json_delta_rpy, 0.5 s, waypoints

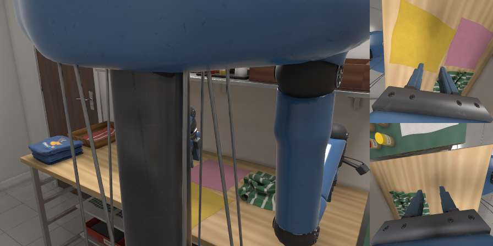R 457 -250 207, 25 -1 -97, -97 -1 -25, 41. L 454 254 203, 25 0 -97, 97 -1 25, 40. Base. Camera -511 -323 724, 80 51 -30, 53 -85 -2

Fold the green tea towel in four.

{"right": {"position": {"x": 0.1, "y": 1.7, "z": 0.4}, "rotation": {"roll": -0.1, "pitch": 0.0, "yaw": 0.0}}, "left": {"position": {"x": 0.2, "y": 1.7, "z": -0.5}, "rotation": {"roll": -0.1, "pitch": 0.0, "yaw": 0.0}}, "base": {"forward": 1.1, "left": -35.7, "turn_left": 0.1}}
